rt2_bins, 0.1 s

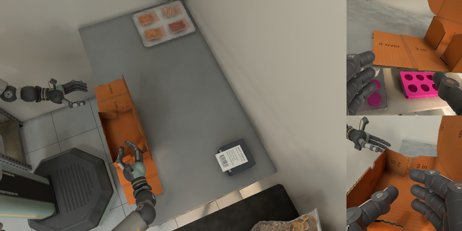R 476 -86 851, -2 99 -13, 97 5 22, 15, tips 0 -17 144, 23 15 146, 0 16 147, -23 16 146. L 366 257 790, 93 -32 -19, -28 -94 21, 76, tips 0 47 146, 23 -46 147, 0 -46 147, -23 -46 147. Base. Camera 546 -430 1929, 14 35 -93, 92 -39 0

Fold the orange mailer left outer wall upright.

0 128 128 128 128 128 128 213 128 128 128 128 128 128 128 128 128 128 128 128 125 125 123 121 129 141 100 128 128 128 128 128 128 128 128 128 128 128 128 128 128 128
